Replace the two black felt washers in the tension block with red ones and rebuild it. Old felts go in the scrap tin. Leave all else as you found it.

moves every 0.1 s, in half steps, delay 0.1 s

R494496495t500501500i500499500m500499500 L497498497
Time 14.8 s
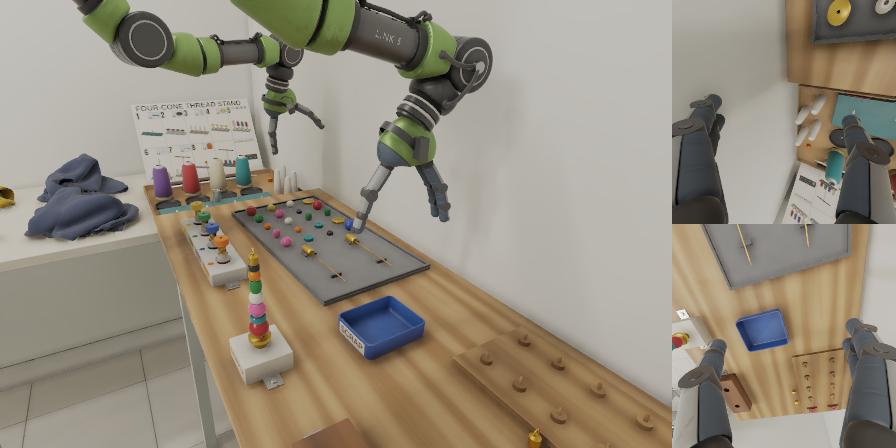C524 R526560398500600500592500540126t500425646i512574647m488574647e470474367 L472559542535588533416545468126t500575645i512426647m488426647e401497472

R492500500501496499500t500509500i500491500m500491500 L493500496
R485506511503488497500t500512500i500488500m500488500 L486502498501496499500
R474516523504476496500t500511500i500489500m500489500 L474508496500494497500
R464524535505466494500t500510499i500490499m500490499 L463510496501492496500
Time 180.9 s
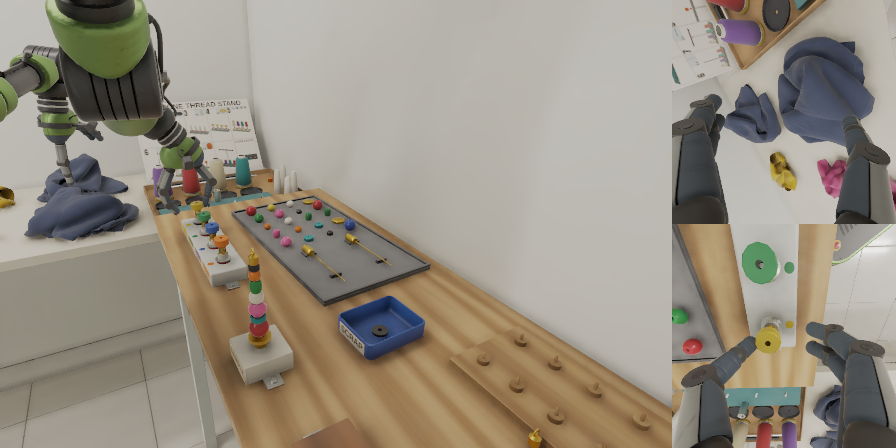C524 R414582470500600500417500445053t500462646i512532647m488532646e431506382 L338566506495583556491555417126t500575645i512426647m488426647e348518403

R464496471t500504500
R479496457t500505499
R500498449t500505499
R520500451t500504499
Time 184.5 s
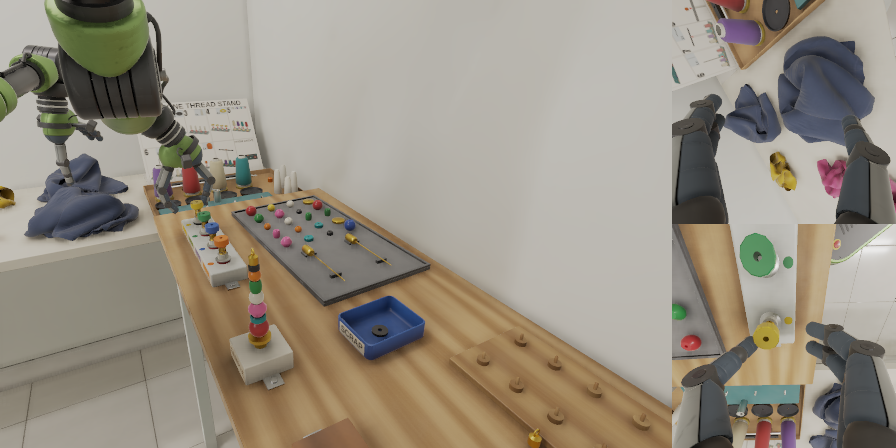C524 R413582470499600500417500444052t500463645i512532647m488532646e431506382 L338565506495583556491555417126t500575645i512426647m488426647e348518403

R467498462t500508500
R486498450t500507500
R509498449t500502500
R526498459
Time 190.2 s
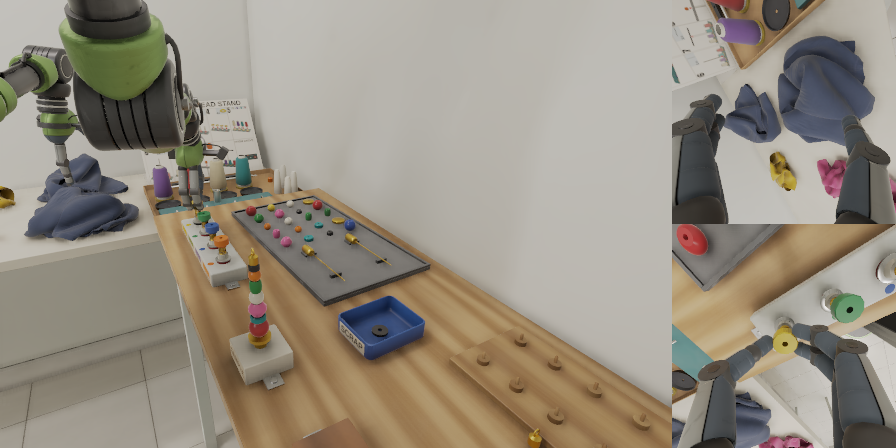C524 R420582471500600500508500400020t500480645i512518646m488518646e443514370 L338565506495583556491555417126t500575645i512426647m488426647e348518403

R500500497t500498500i500502500m500503500
R500502497500516500500t500497500i500503500m500503500
R500502497500552500500
R501502496499588501500
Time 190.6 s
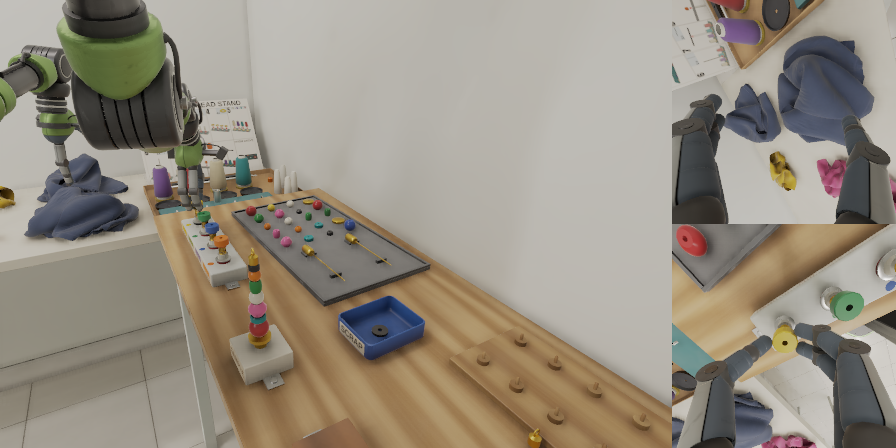C524 R420582470500600500498500400026t500477645i512521647m488521646e442514370 L338565506495583556491555417126t500575645i512426647m488426647e348518403

R503500497500612500500i500502500m500502500
R501498499500622500500m500502500
R501496499501626499500
R501496499501628499500
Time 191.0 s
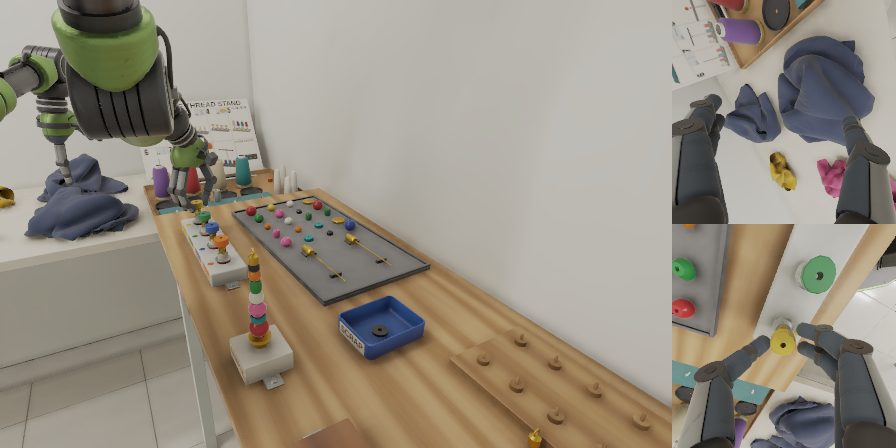C524 R420582470499600499434499425029t500477645i512522647m488522646e437510377 L338565506495583556491555417126t500575645i512426647m488426647e348518403

R501498499501628499500
R501498499500628500500
R503496497499626499500
R503496497499614499500t500499500i500501500
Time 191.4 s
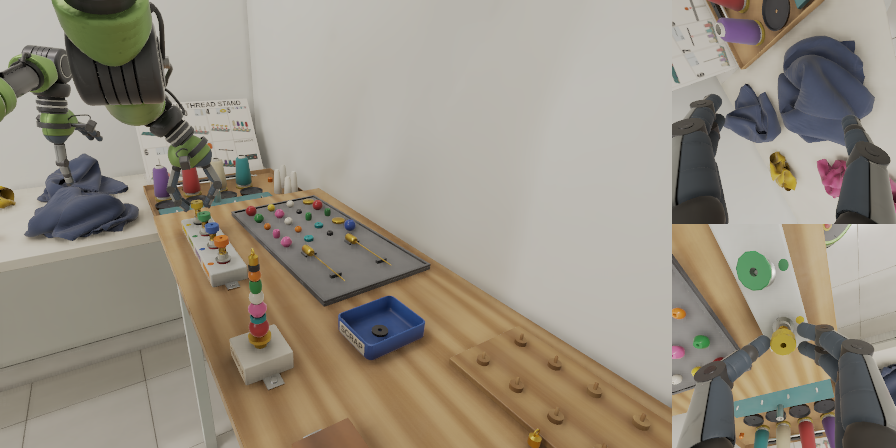C524 R420582470499600500400499492029t500477645i512522647m488523646e431501391 L338565506495583556491555417126t500575645i512426647m488426647e348518403

R504494496499576499500
hold
Rm500501500
R501498496
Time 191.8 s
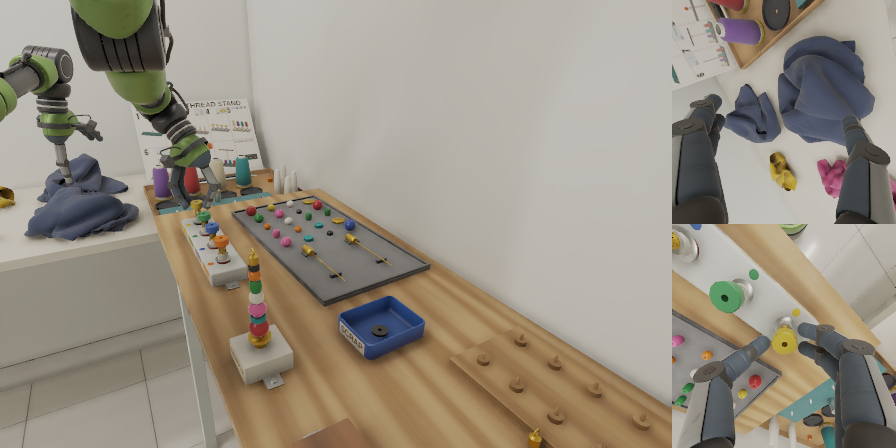C524 R420582470500600500403500525030t500476645i512523647m488523646e430494398 L338566506495583556491555417126t500575645i512426647m488426647e348518403

hold
hold
Rt500504500i500495500m500495500
hold
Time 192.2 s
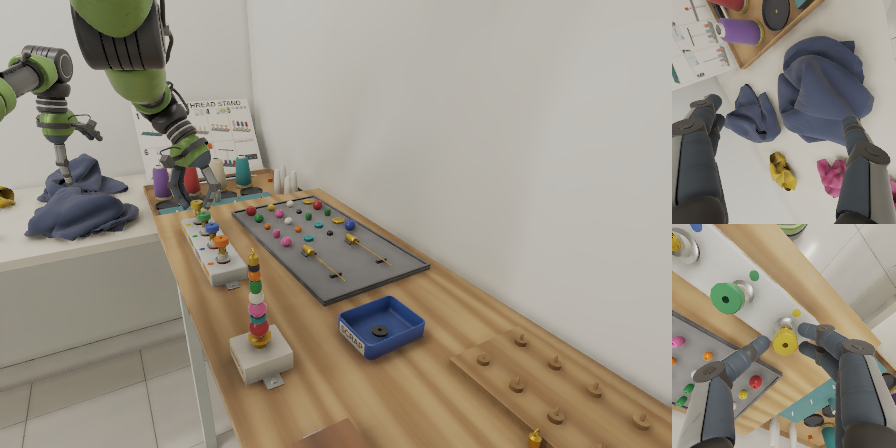C524 R420582470500600500403500525030t500476645i512523647m488523646e430494398 L338565506495583556491555417126t500575645i512426647m488426647e348518403

Ri500495500
Ri500499500m500499500
Rt500506498i500496498m500496498
Rt500513495i500490496m500491496
Rt500518493i500486495m500487495
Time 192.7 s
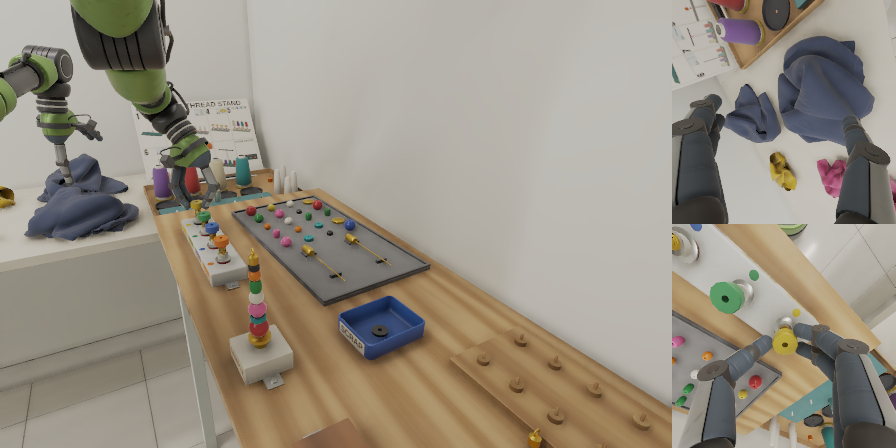C524 R420582470500600500403500525020t500480644i512518646m488518646e430494398 L338565506495583556491555417126t500575645i512426647m488426647e348518403

Rt500517493m500487496
Rt500517493i500486495m500486496
R500494497m500487496
R500494497500488500500
R500494497500450500500t500516494i500488496m500488496
R499494499501410501500
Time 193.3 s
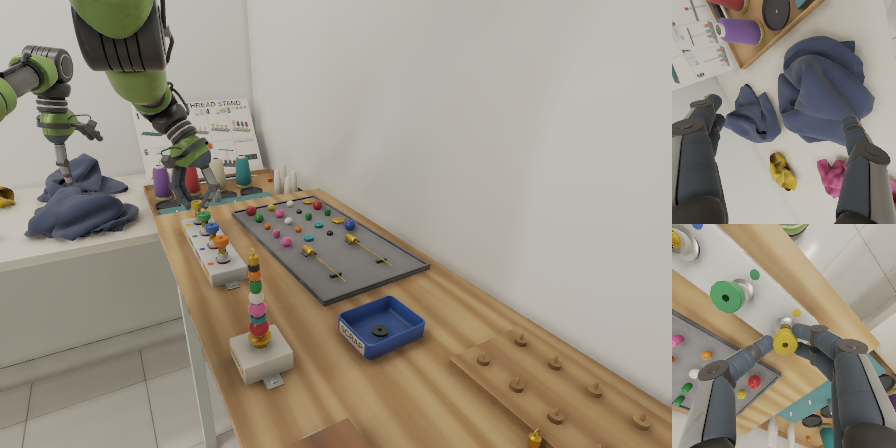C524 R420582470499600499401500516019t500481644i512517646m488517646e430496396 L338566506495583556491555417126t500575645i512426647m488426647e348518403

R500494497503384500500
R500494497503374500500t500515494i500489496m500490496
R499494499501372499500t500514495m500491497
R499496499501372499500i500490497
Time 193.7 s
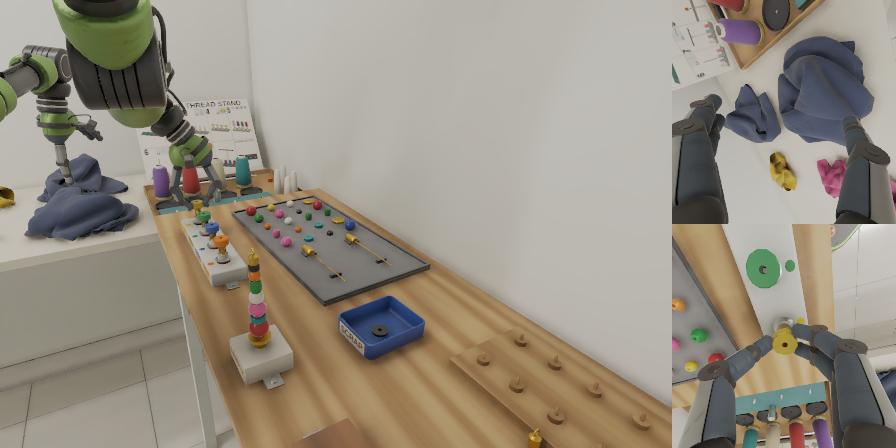C524 R420582470499600499415499448019t500481644i512516646m488516646e434507382 L338565506495583556491555417126t500575645i512426647m488426647e348518403

R499494499503372500500
R500494497503374500500t500513495m500492497
R500496497504376501500i500491496
R499494499504386501500
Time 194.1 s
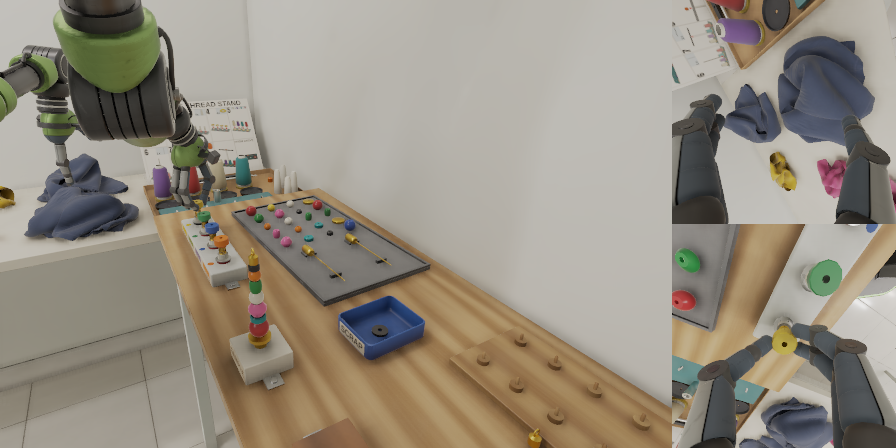C524 R420582470500600499474499403019t500480645i512516646m488516646e440513372 L338565506495583556491555417126t500575645i512426647m488426647e348518403

R499490499504422501500t500512496i500492497
R499488499
R500488497501488501500
Rt500514495i500490496m500491497
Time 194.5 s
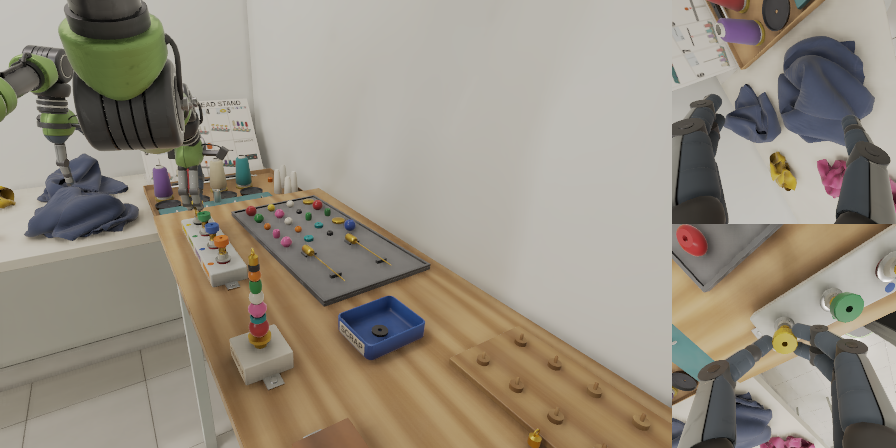C524 R420582470500600500508500400019t500481645i512517646m488517646e443514369 L338565506495583556491555417126t500575645i512426647m488426647e348518403

hold
Rt500513495
R500490497t500512496i500490497
Rt500509497i500493498m500494498
R500494497t500503499i500498499m500498499
R500498497t500499500i500501500m500501500
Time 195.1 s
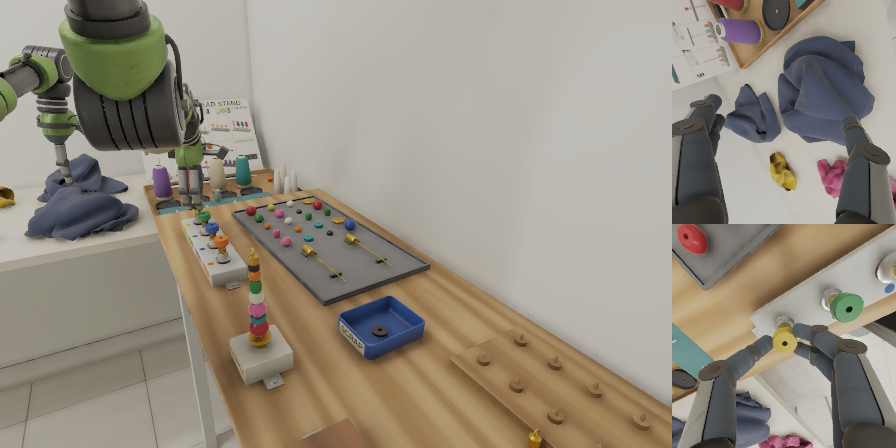C524 R420581470500600500508500400020t500480645i512518647m488517646e443514369 L338565506495583556491555417126t500575645i512426647m488426647e348518403

R500502497t500498500i500502500m500502500
R500504497500508500500t500497500i500503500m500503500
R501504496500542500500t500497500m500503500
R501502496500578500500t500498500
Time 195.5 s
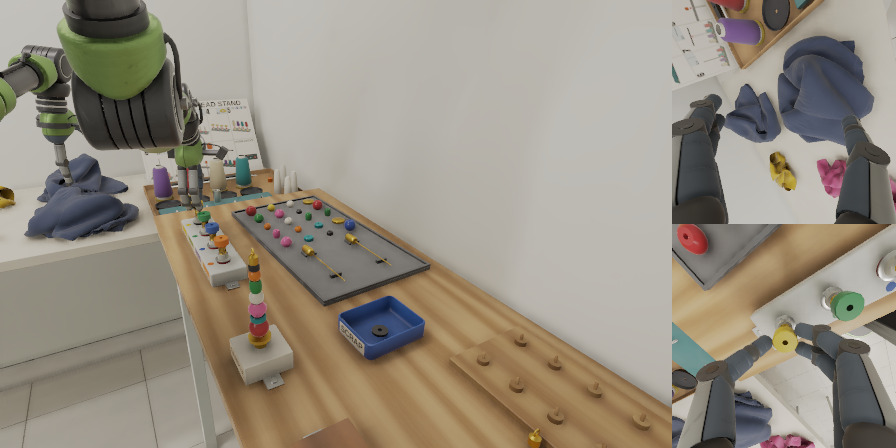C524 R420582470500600500501500400026t500478645i512521647m488520646e442514370 L338565506495583556491555417126t500575645i512426647m488426647e348518403

R503500497500608500500i500502500m500502500
R501498499500620500500m500502500
R503498500500626500500t500499500i500502500
R501498499500626500500
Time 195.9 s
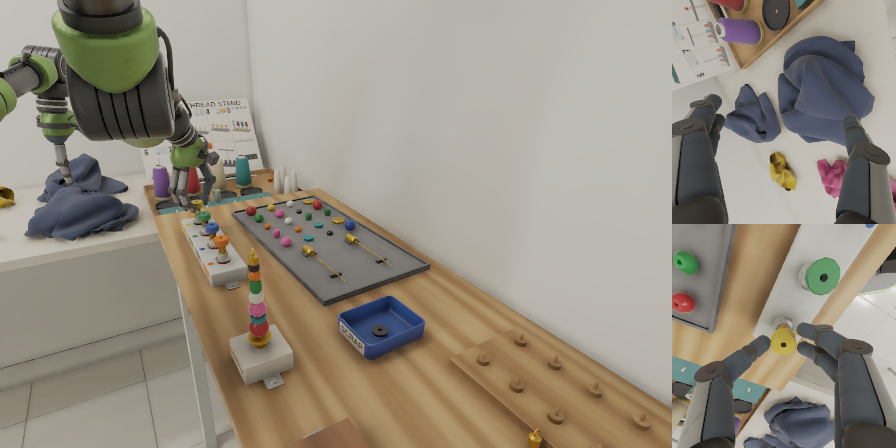C524 R420582470499600500438499421029t500476645i512523647m488522646e437511376 L338565506495583556491555417126t500575645i512426647m488426647e348518403

R503498497500626500500m500501500
R500496497499626499500
R503496497499628499500
R503496497499622499500
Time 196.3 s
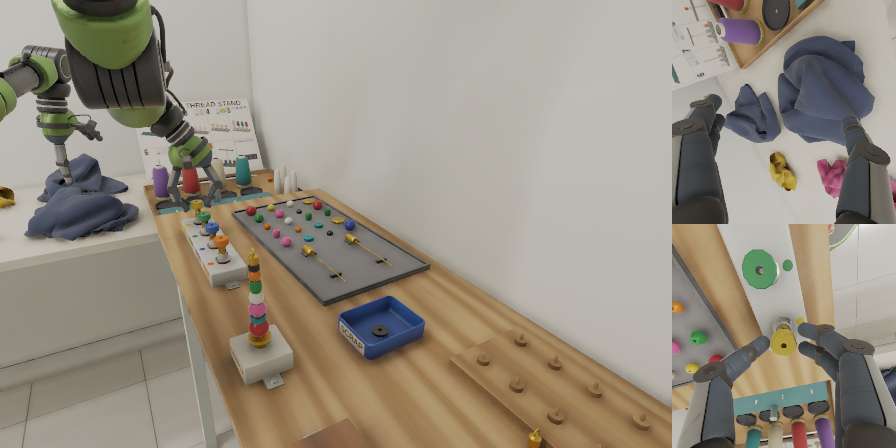C524 R420582470499600500401499486031t500476645i512523647m488523647e432501389 L338565506495583556491555417126t500575645i512426647m488426647e348518403

R504496496500588497500
R501496496499546499500
hold
R501496496
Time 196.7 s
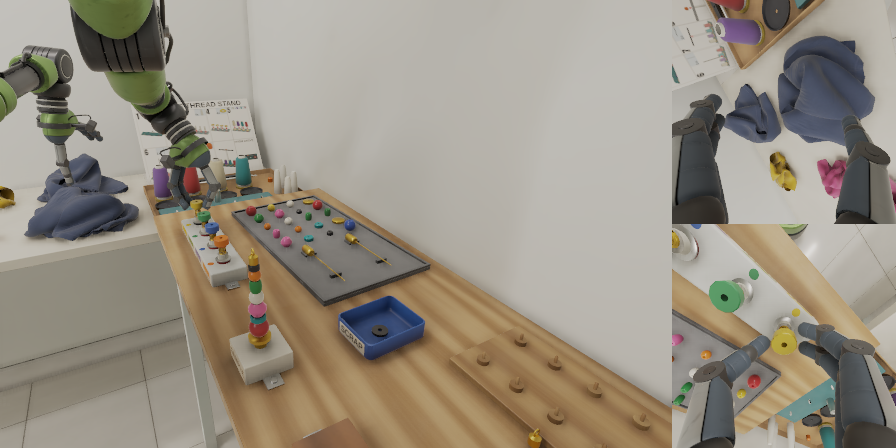C524 R420582470500600500403500524031t500476645i512523647m488523647e429494398 L338566506495583556491555417126t500575645i512426647m488426647e348518403

hold
Rt500502500i500496499m500497500
Rt500504500i500494499m500495500
hold
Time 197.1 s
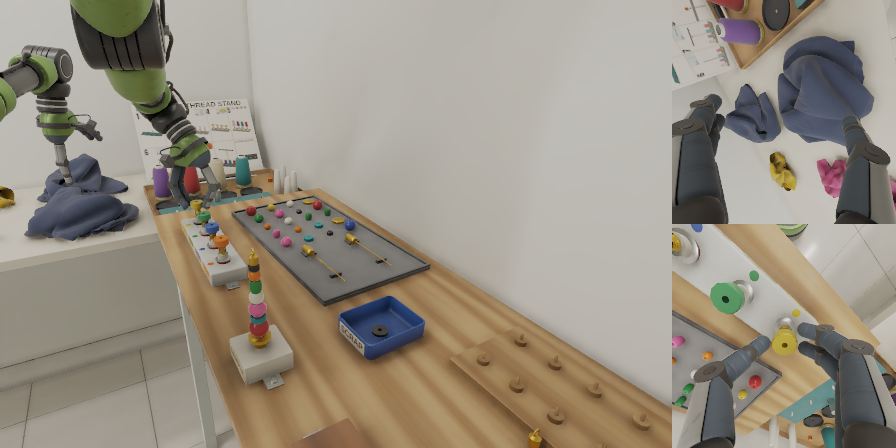C524 R420582470500600500403500524027t500477645i512521646m488521647e429494398 L338565506495583556491555417126t500575645i512426647m488426647e348518403

Rt500504500i500496500m500496500
Rt500501500i500499500m500499500
Rt500508497i500495498m500494498
Rt500515494i500489496m500489496
Rt500517493i500488495m500488495
R500496497500496500500i500488496m500487496
R500494497501462501500m500488496
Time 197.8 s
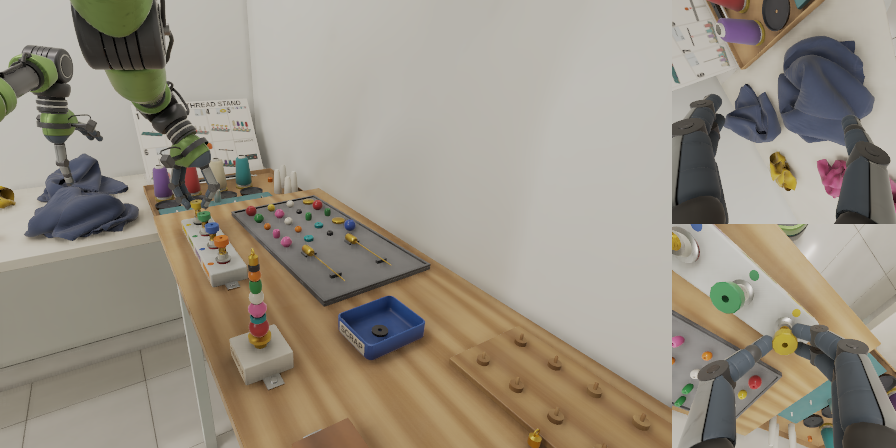C524 R420582470500600499403500524019t500481644i512517645m488517646e430494398 L338565506495583556491555417126t500575645i512426647m488426647e348518403

R500494497501422501500t500516494
R500496497503390500500
R500496497503376500500
R499496499501372499500t500515494i500489496m500489496
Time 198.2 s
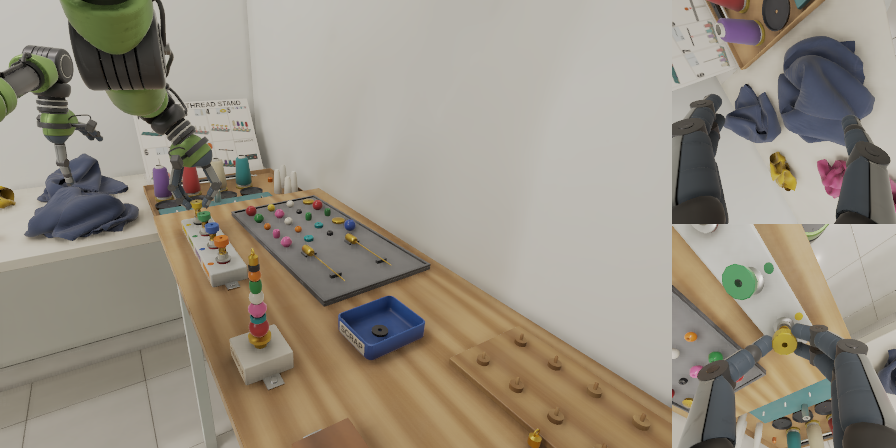C524 R420582470499600499402499479019t500481644i512516646m488517646e433504386 L338565506495583556491555417126t500575645i512426647m488426647e348518403

R499496499501372499500
R499496499503372500500t500515495i500490497
R499496499503372500500m500490497
R499496499504374501500
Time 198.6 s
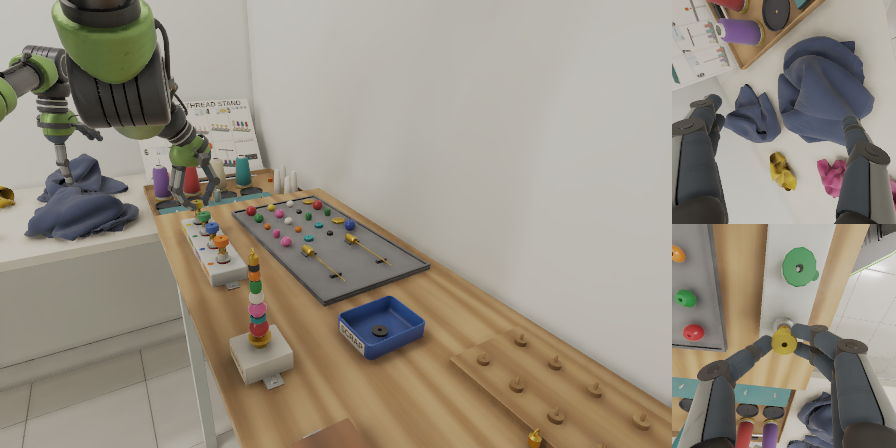C524 R420582470499600498444498417019t500481644i512516646m488516646e438512374 L338565506495583556491555417126t500575645i512426647m488426647e348518403

R499496499504380501500
R499492499504412501500t500513495i500491496m500491496
R499490499504450501500i500491497m500492497
R499488499501482501500t500512496
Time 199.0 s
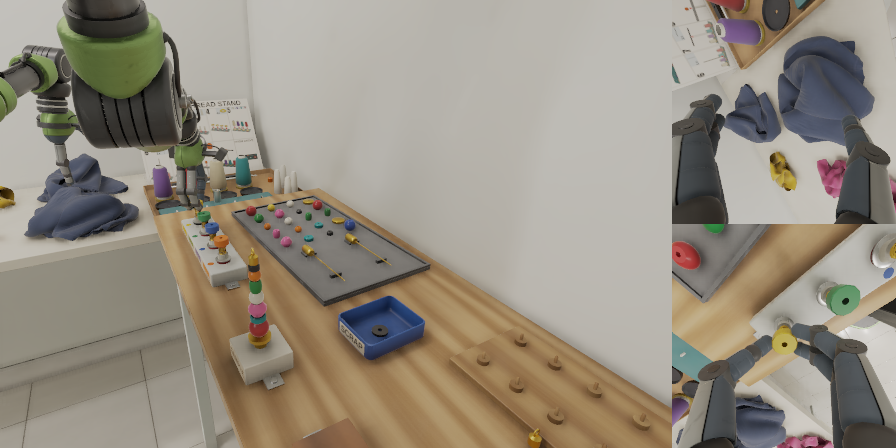C524 R420581471500600500504500400019t500481644i512517646m488517646e442514370 L338565506495583556491555417126t500575645i512426647m488426647e348518403

Rm500491497
R503498497
hold
hold
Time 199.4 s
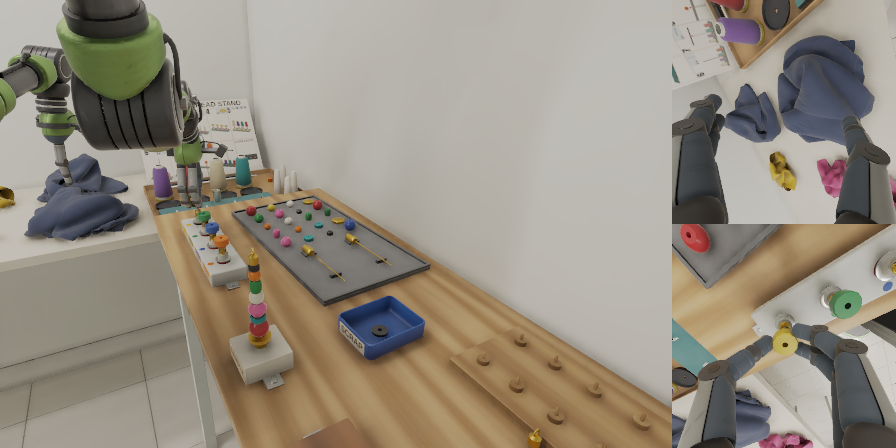C524 R419580471500600500508500400019t500481644i512517646m488517646e443514370 L337565506495583556491555417126t500575645i512426647m488426647e348518403

hold
hold
R500492497
R500484497
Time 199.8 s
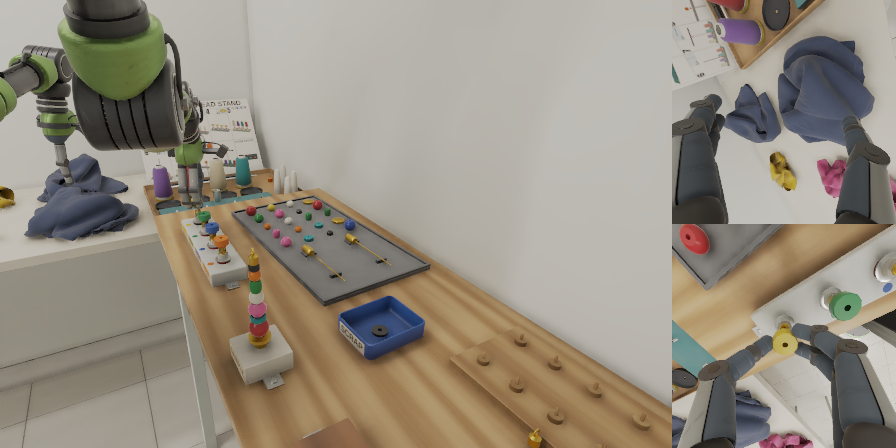C524 R420580470500600500508500400019t500481644i512517646m488517646e443514370 L338565506495583556491555417126t500575645i512426647m488426647e348518403

R500472497
R504466496
R518464486500504500500
R537466474500512500500
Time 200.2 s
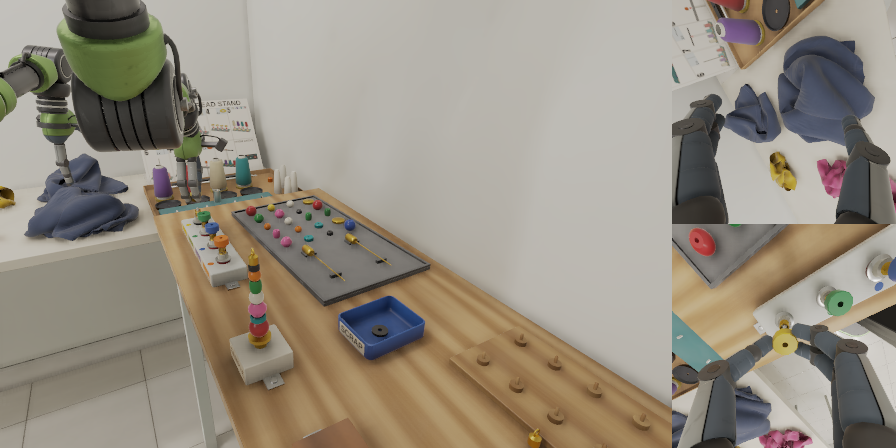C524 R420575470500600500508500400019t500481644i512517646m488517646e443514368 L338565506495583556491555417126t500575645i512426647m488426647e348518403

R564478453500520500500
R587490436500528500500
R605500425500534500500
R609504420500536500500
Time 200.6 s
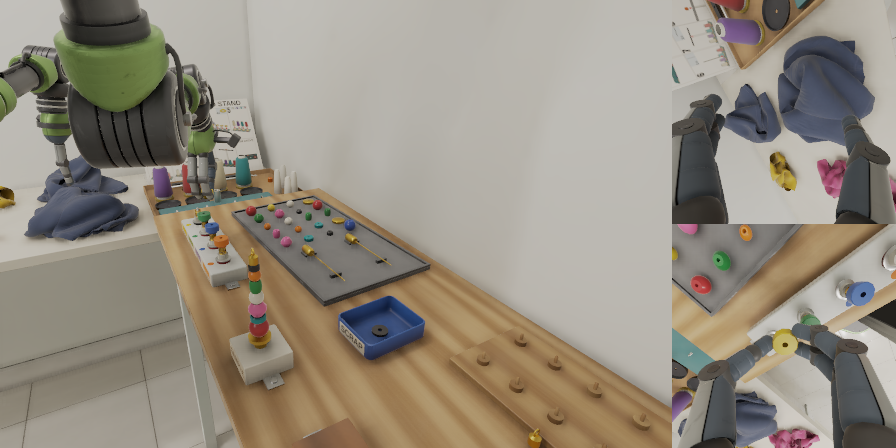C524 R434573461499600500493500400019t500481644i512517646m488517646e447518358 L338565506495583556491555417126t500575645i512426647m488426647e348518403

R612506420500536500500
R610506419499536499500
R610504419499536499500
R609504420499534499500
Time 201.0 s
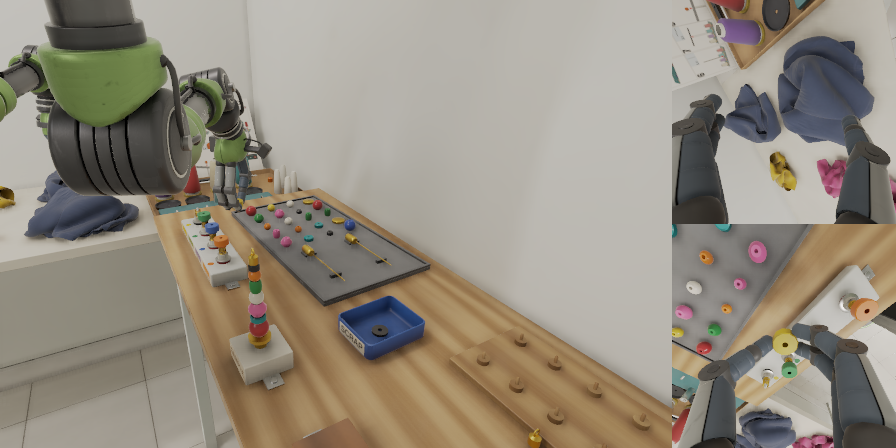C524 R453574447499600500471500404019t500481644i512517646m488517646e451520344 L338565506495583556491555417126t500575645i512426647m488426647e348518403

R609506420499534499500
R612506420500536497500
R612506420500536497500
R610506419500536500500
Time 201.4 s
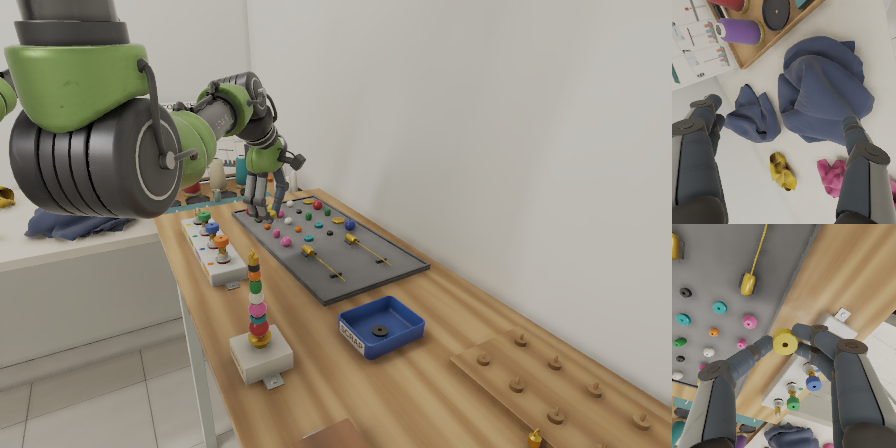C524 R472575434499600500451500413019t500481644i512517646m488517646e451521333 L338565506495583556491555417126t500575645i512426647m488426647e348518403

R609506420500536500500
R609504420499536499500
R611504422500536497500
R611504422499536499500
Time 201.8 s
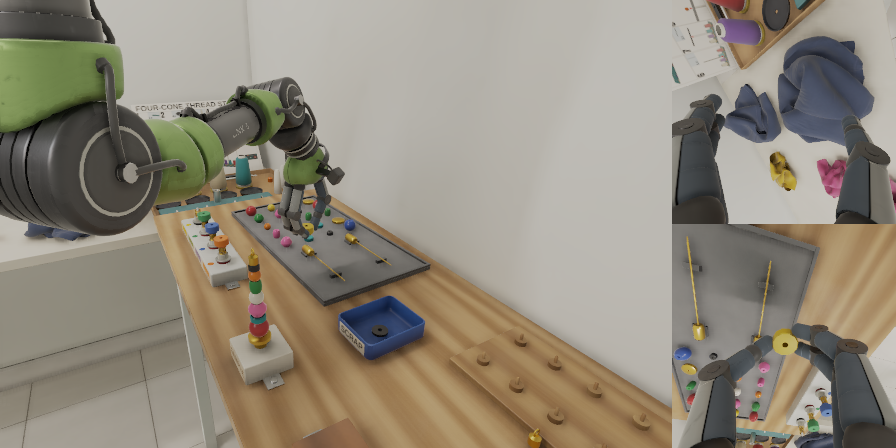C524 R492576420499600500434499425019t500481644i512517646m488517646e447520327 L338565506495583556491555417126t500575645i512426647m488426647e348518403

R611506422499534499500
R612506420499534499500
R610506419499536499500
R612504420500536497500
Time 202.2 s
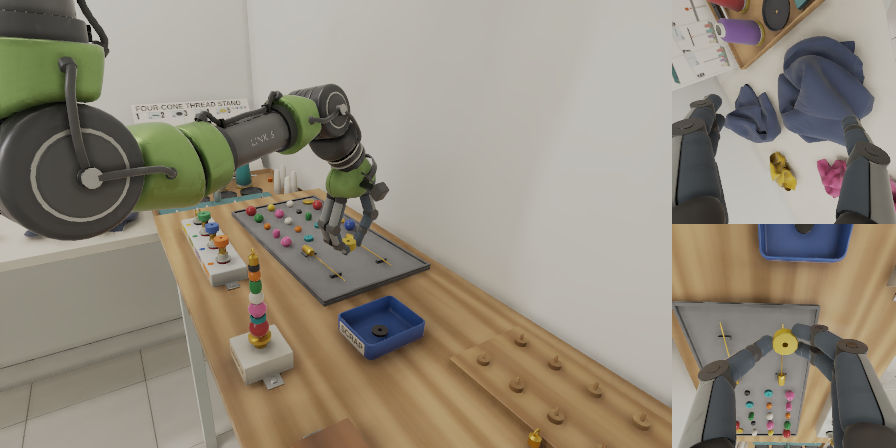C524 R511577407498600500419499441019t500481644i512517646m488517646e445520328 L338565506495583556491555417126t500575645i512426647m488426647e348518403

R611504422500536497500t500510497i500490496
R611504422500536497500
R611506422499536499500
R612506420499536499500
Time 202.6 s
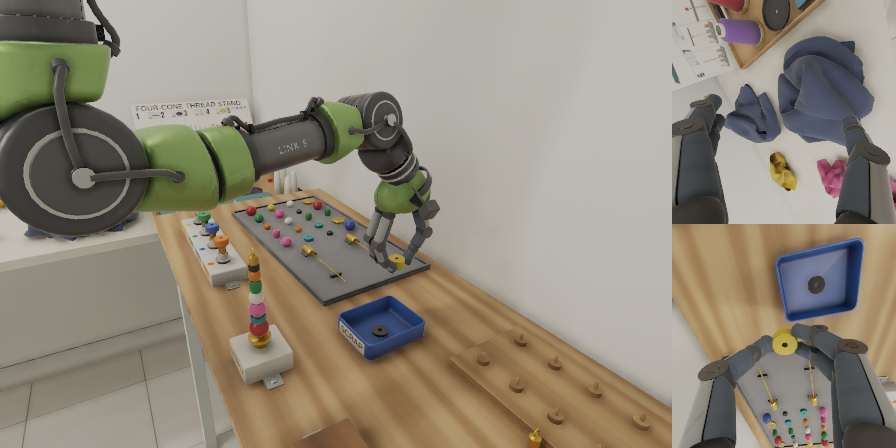C524 R530578393499600501408499460019t500481645i512516646m488517646e447520332 L338565506495583556491555417126t500575645i512426647m488426647e348518403

R613504422499534499500
R612504420499534499500
R612504420499536499500
R612504420499536499500
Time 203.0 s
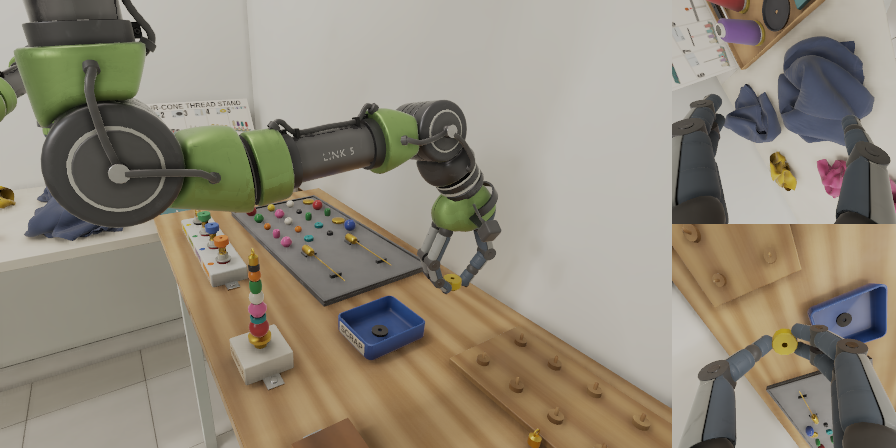C524 R549579380499600501402499480019t500481645i512516646m488517646e455521338 L338565506495583556491555417126t500575645i512426647m488426647e348518403

R611504422499536499500
R609506423499534499500
R602512428499532499500
R590520436499528499500
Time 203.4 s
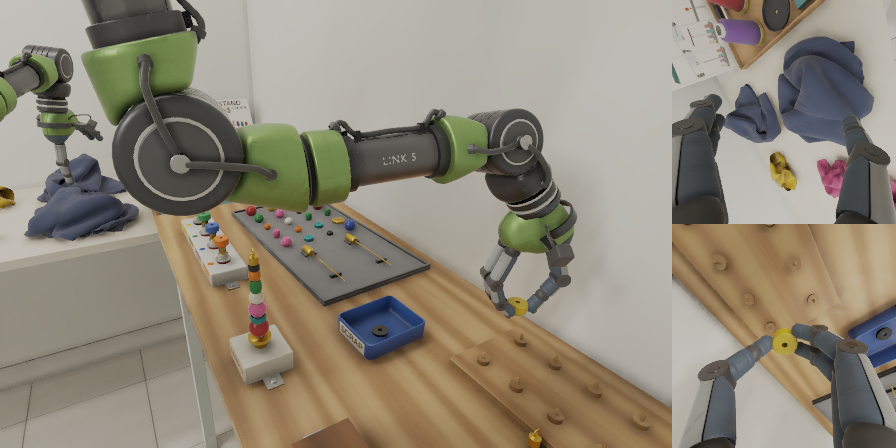C524 R569581367499600501400499501019t500481645i512516646m488517646e469519341 L338565506495583556491555417126t500575645i512426647m488426647e348518403

R560528454499520499500
R534530474499512499500
R509522490
hold
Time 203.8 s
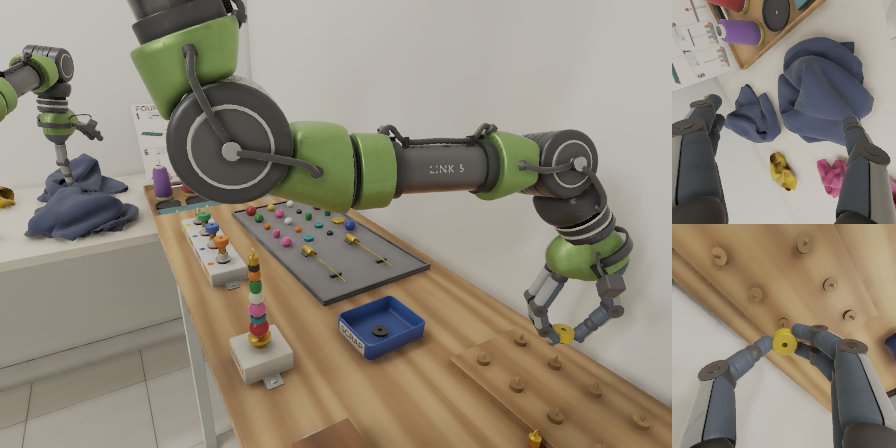C524 R577586361499600500401499511019t500481645i512516646m488517646e477517342 L338565506495583556491555417126t500575645i512426647m488426647e348518403

hold
hold
hold
hold
hold
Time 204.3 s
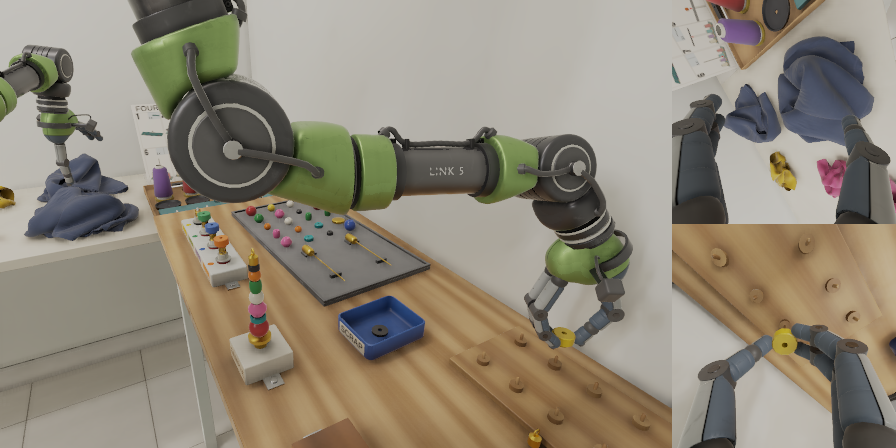C524 R577586361499600500401499511019t500481645i512516646m488517646e477517342 L338565506495583556491555417126t500575645i512426647m488426647e348518403

hold
R499498501
hold
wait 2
R497508497
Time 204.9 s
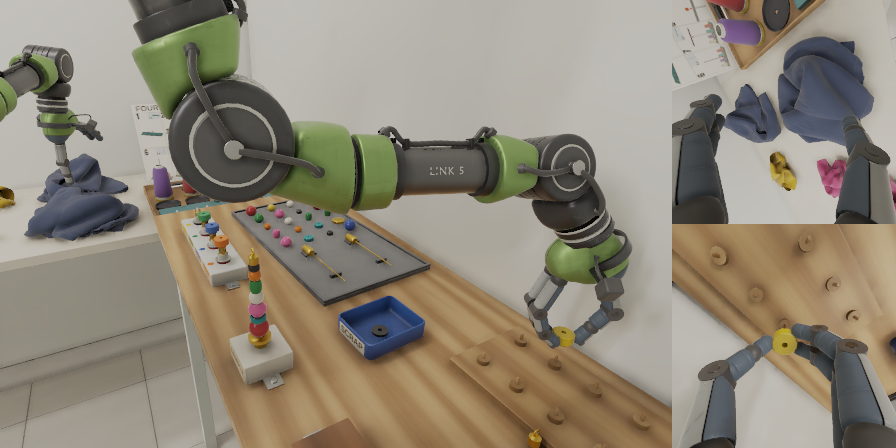C524 R577586361499600500401499511019t500481645i512516646m488517646e477517342 L338565506495583556491555417126t500575645i512426647m488426647e348518403

R497516497
R497526497
R497528497
R497526497
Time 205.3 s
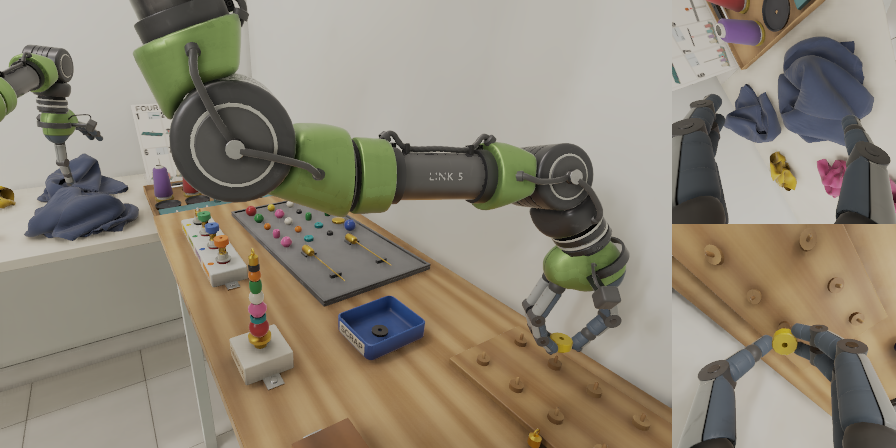C524 R577590361499600500401499511019t500481645i512516646m488517646e477517342 L338565506495583556491555417126t500575645i512426647m488426647e348518403

R497520497
R499516499
R499512499
R499508499
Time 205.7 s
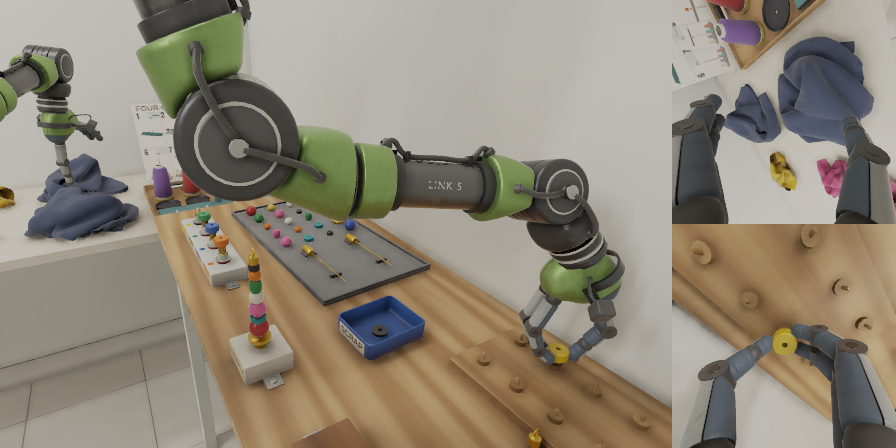C524 R577593361499600500401499511019t500481645i512516646m488517646e478516343 L338565506495583556491555417126t500575645i512426647m488426647e348518403

hold
hold
hold
Rt500508498i500493498m500493498
R499500499t500503499i500498499m500498499
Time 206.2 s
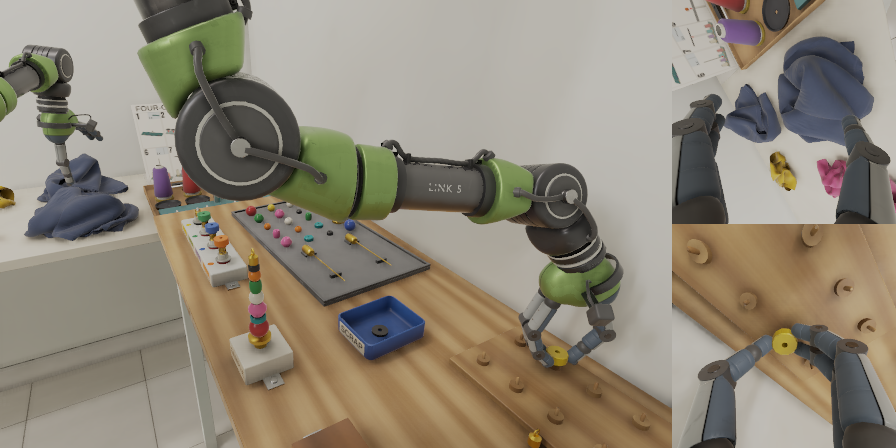C524 R577594361499600500401499511019t500480645i512516646m488517646e478516343 L338565506495583556491555417126t500575645i512426647m488426647e348518403

Rt500499500i500501500m500501500
R499498499t500498500i500502500m500502500
R499490499t500497500i500503500m500503500
R499484499t500497500i500504500m500504500
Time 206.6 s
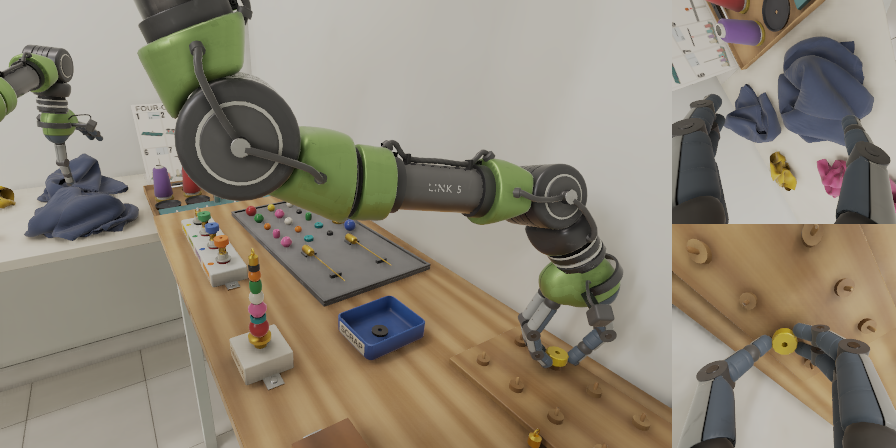C524 R577594361499600500401499511024t500478645i512519646m488519646e478516343 L338565506495583556491555417126t500575645i512426647m488426647e348518403

R499474499t500497500i500503500
R496468499i500503500m500504500
R481462510500498500500i500503500
R462464525500496500500
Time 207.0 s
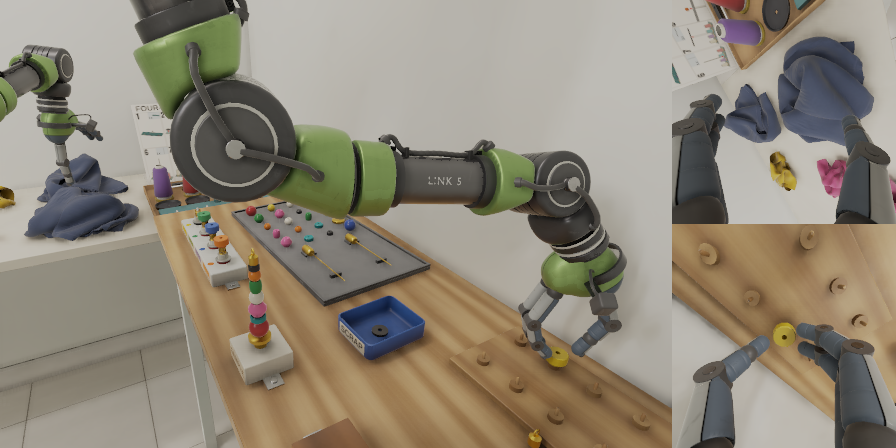C524 R576589361500600500401500511031t500475645i512523646m488523646e476517342 L338565506495583556491555417126t500575645i512426647m488426647e348518403

R433470545501492501500
R411478560501488501500
R395486572500486503500
R389488578500486503500
